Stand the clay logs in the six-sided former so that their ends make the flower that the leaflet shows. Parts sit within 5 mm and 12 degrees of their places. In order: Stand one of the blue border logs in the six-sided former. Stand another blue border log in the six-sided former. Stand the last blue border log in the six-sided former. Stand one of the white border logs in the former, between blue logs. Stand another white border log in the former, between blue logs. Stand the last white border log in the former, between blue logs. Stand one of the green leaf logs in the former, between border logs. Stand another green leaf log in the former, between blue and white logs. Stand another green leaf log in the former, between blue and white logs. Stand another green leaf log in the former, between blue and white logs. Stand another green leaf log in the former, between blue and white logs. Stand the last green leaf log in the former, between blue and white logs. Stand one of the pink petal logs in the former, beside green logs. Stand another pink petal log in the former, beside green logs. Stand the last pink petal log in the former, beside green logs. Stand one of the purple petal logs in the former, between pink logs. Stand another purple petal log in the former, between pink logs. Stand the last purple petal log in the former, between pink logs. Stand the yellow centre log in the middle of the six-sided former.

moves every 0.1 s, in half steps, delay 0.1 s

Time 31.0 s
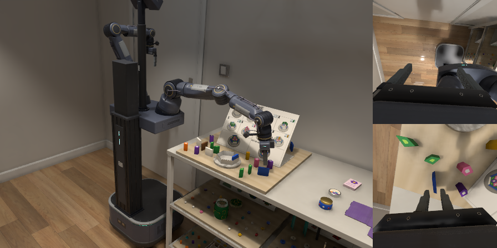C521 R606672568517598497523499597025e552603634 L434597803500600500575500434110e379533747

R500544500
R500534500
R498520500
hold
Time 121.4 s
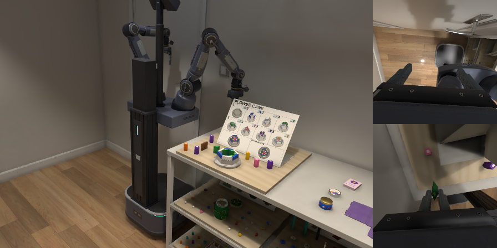C521 R581643710498600498420497440016e529530693 L460597828500600500574500433110e405533773

R412426470498550502500e362470596
R426460434500544500500e400488580
R443490402500538498500
R457514384502532498500
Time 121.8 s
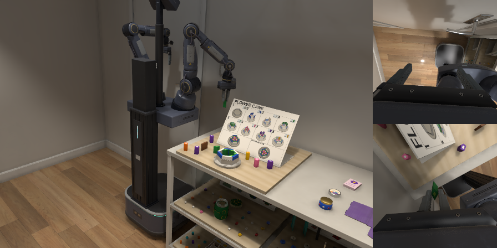C521 R567633701497600499406497465016e509526708 L459597829500600500574500433110e405532773

R464522377500528496500
R466526377500526496500
R466526377500526496500
R470528375500526496500
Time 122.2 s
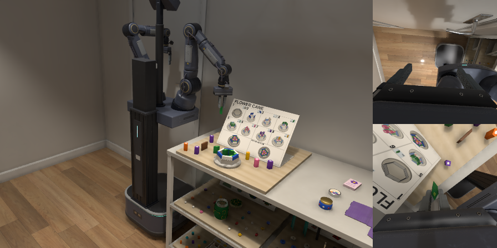C521 R559638674501600501401501486016e513526708 L460597828500600500574500433110e405533772

R476530374500524498500
R484534377500520500500
R490536376498518500500
R494538376498516502500
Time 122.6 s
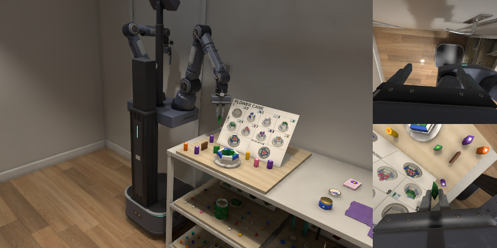C521 R555644652502600502400502500016e524528699 L460597828500600500574500433110e405533772

R496540378498514502500
R498542375498514502500
R497540380498514500500e553556414
R497540382498516500500
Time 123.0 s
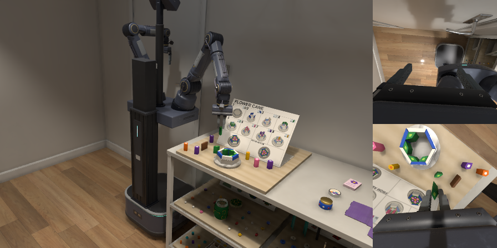C521 R555653623501600501401501512016e543540678 L460597828500600500574500433110e405533772

R497542382498516502500
R500540405498512502500
R499538434500508500500
R498524466
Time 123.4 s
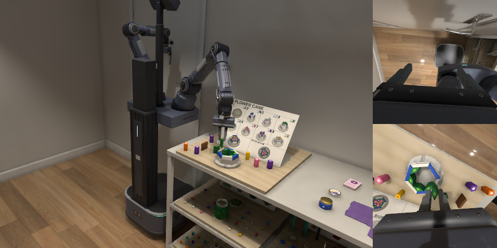C521 R555661603501600501402500521016e549552663 L460597828500600500574500433110e405533772

hold
hold
R498498502
hold
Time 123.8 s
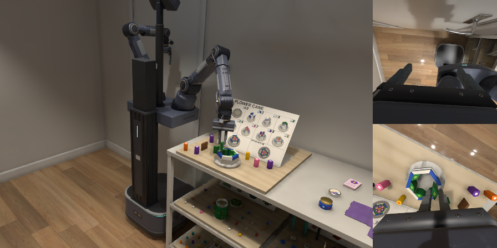C521 R554663602501600501402501521016e549554661 L460597828500600500574500433110e405533772

hold
R502512500498502500500
R504526498498502502500
R506538499499502506500
R504544500501500510500
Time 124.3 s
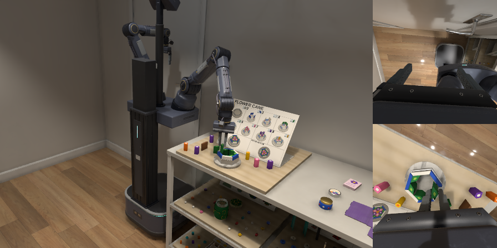C521 R555666601500600500403500522016e550555660 L460597828500600500574500433110e405533772

R498540504501500508500
R492530505501500506500
R492516505
hold
